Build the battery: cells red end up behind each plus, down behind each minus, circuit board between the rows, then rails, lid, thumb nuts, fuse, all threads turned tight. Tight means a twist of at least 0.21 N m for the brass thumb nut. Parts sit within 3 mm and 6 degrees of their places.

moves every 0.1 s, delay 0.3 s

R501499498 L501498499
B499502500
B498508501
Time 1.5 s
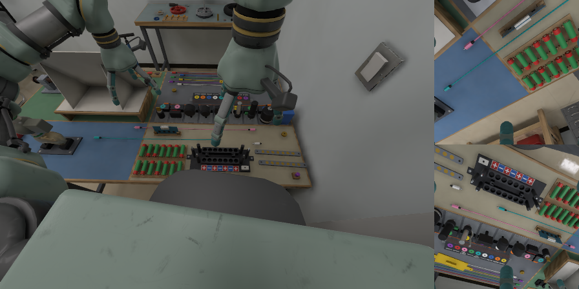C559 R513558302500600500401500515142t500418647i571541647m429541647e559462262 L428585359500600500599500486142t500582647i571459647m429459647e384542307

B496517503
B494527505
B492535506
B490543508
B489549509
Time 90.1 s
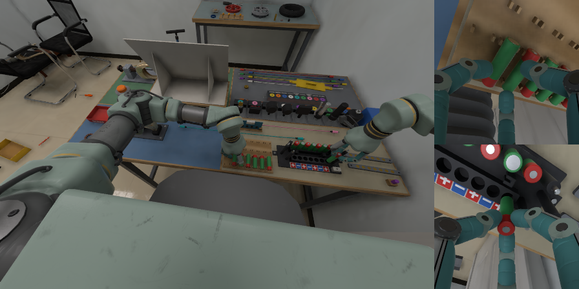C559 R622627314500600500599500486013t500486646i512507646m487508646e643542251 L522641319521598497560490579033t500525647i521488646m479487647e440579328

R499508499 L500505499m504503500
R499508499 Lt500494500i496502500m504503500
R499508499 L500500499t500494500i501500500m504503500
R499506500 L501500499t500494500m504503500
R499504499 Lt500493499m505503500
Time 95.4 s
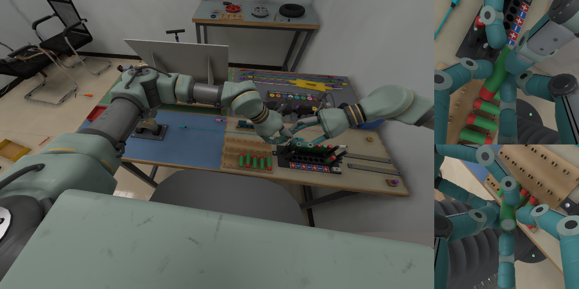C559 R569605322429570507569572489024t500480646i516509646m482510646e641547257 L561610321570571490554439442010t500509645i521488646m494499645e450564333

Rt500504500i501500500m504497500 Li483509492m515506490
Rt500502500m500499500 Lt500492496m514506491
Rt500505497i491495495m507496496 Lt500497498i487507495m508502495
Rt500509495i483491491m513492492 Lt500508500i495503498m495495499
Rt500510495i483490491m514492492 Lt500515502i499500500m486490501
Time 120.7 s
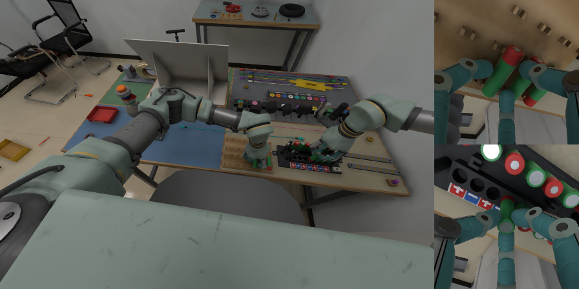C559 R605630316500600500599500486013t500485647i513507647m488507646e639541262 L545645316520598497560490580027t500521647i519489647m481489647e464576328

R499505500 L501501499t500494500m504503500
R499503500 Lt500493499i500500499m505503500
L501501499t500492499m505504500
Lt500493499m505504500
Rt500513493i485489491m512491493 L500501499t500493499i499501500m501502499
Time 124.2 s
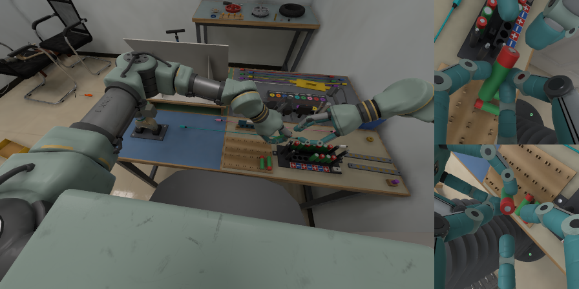C559 R574601322430570510570571490033t500476646i521512646m479512646e643544253 L561609322570571490554439442010t500507646i521487646m494498645e451555334

hold
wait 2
R496501500
R494504501499500500500
R490507502498499500500
R488509502t500504500i497498500m503498500 L499498499500501500500
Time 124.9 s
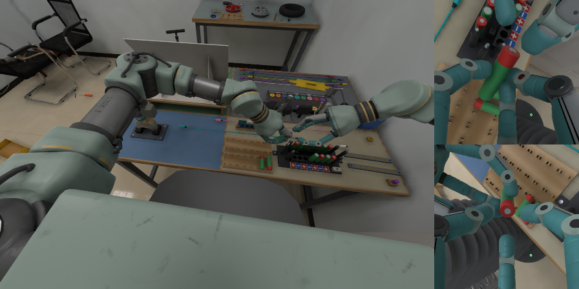C559 R573601322430570510570571490033t500476646i521512646m479512646e643545253 L561609322570571491554439442010t500507646i521487647m494498645e451555334

R488508502498499499500t500505500i496498500
R490506501i496498500m503498500
R494503500t500505500i496498500m503498500
R497501499500500500500t500505500i496498500m503498500
Rt500505500i496498500m503498500
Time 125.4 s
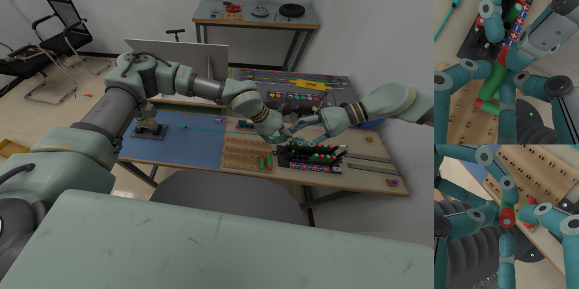C559 R569605323430571507570570489026t500480646i519511646m482511646e641546258 L561609322570571490554439442010t500507646i521487647m494498645e451555334

Rt500505500i496498500m504498500
Rt500499500i496498500m504498500
Rt500499500i500499500m504498500 Lt500492495i487510493m510505494
Rt500504498i496497498m503498498 Lt500497498i495503498m503502498
Rt500512495i488493493m511494494 Lt500501500i501500500m499500500
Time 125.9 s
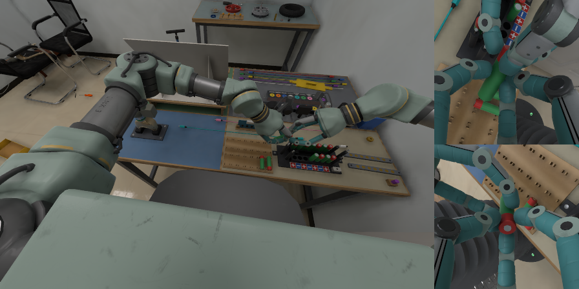C559 R568606323430571507570570489016t500485647i514509647m486509646e641546258 L561609322570571490554439442009t500507646i521487647m494498645e451555334

Rt500516492i482490488m516490489 Lt500502500i502499500m498499500
Rt500512494i485492491m513492492 Lt500503500i503499500m497498500
Rt500511495i486492492 Lt500504500i503498500m497497500
Lt500515500i507496499m489492501
Lt500513500i505498499m489492501
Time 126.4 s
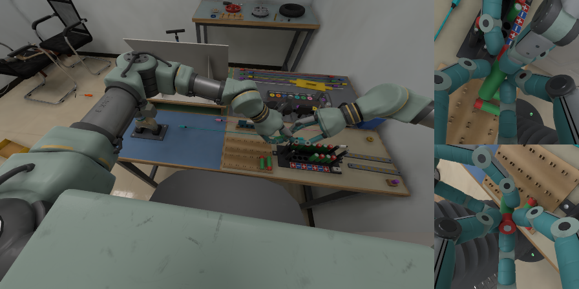C559 R568606323430571507570570489013t500486646i513508646m488508646e641546258 L561609322570571490554439442014t500510646i523486647m492497645e451555334

Lt500512500i501500499m490494501
Rt500512494i485491492m513492493 Lt500508501i497502500m494497501
Li495503500m497498501
L499499499i494504500
Lt500502501
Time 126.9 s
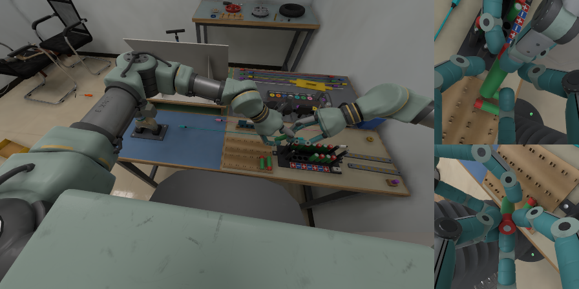C559 R569606323430571507570570489013t500486646i513508646m488508645e641546258 L561609322570571490554439442036t500524646i528484646m481489646e451555334

Lt500501501
hold
Rt500513493i484491490m514491491 Lt500500501
Rt500514493i482490489m515489490
Rt500516492i480489487m517488489 L497497499t500499500i498501500
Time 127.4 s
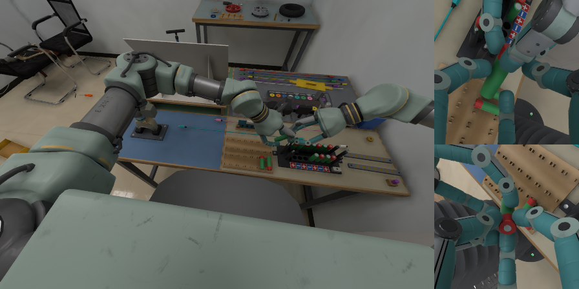C559 R569606323430571507570570489013t500486646i513508646m488508646e641546258 L561609322570571490554439442035t500526647i522487647m479488646e451555334

R500499499500500498500 L495495499500499500500
R507501497499500493500 L491492499499497501500e494491501
R516503495498500485500 L488491498497493502500t500499500
R528506492498500475500 L487496497493485506500i501500500
R537508490497500467500 L489503494489476509500
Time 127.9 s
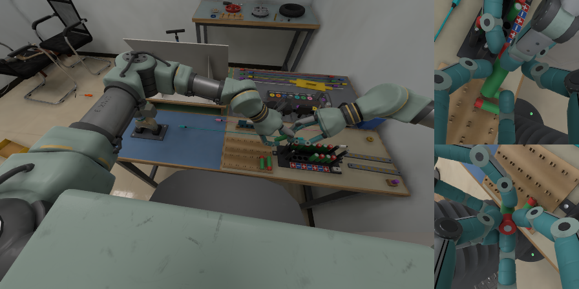C559 R569606323431572506571569489012t500487646i513508646m488508646e641545259 L560609322570571490554439442033t500526647i521488647m479488646e450554334

R543511489497500462500 L493511492485469513500
R545512489496500461500e491473516 L495516490482464514500
R540516491497500466500 L496519491481461515500
R533520493498500473500 L496519491481460515500
R522526494498500483500e496509512 L497519491481460516500
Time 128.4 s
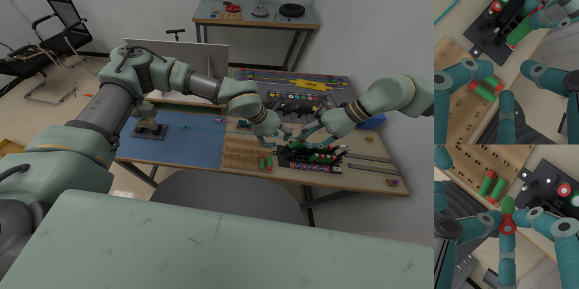C559 R585611320468595503594532486012t500487646i513508646m488508646e640536260 L556610320562579500576441473033t500525647i521488647m479488646e453553334

R513528496 L497518491481461516500
R507524497500500497500 L497519491481461515500
R503516498 L497519492482462515500
R500507498 L496522492484467513500
L496525494487473510500
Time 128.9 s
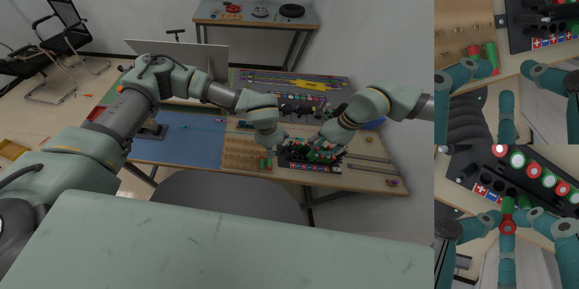C559 R598622317499600499599501486012t500487646i513508646m488508646e638538265 L554620317538592505584463541033t500525647i521488647m479488646e466557332

L497529496492483506500
Rt500516491i480489488m518490489 L498529498496491503500
L499524499
L499516499
L499507499
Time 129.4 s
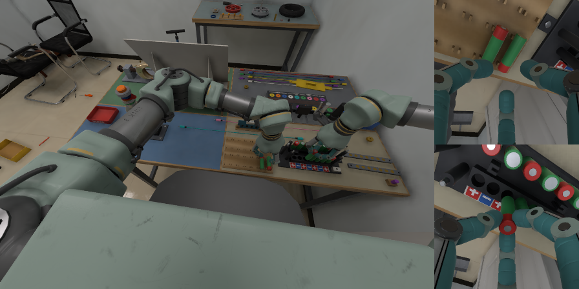C559 R599626317500600500599500486012t500487646i513508646m488508646e638539265 L552632314521598498561489579033t500525647i521488647m479488646e472566329

L499502499
hold
hold
hold
R499500500 L499502499
